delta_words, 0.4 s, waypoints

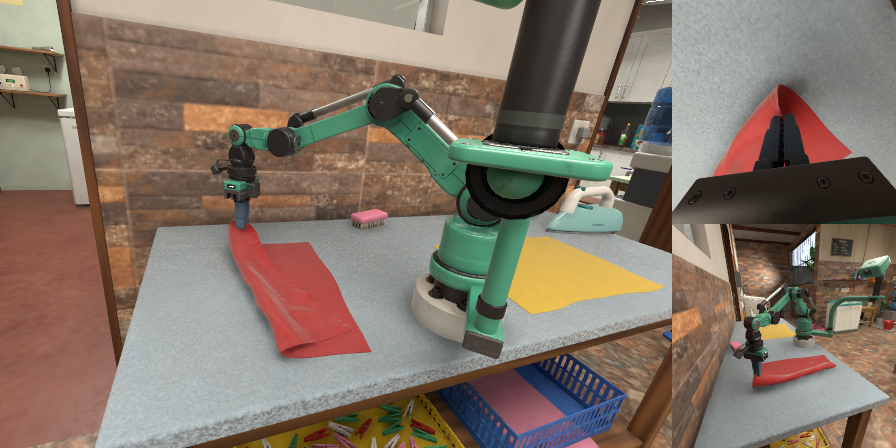R -176 252 666, 0 100 0, 27 0 96, 2. Camera 317, 3 34 94, 100 -9 0

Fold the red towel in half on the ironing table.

R right 19 up 56 away 11 cw 2 close 2
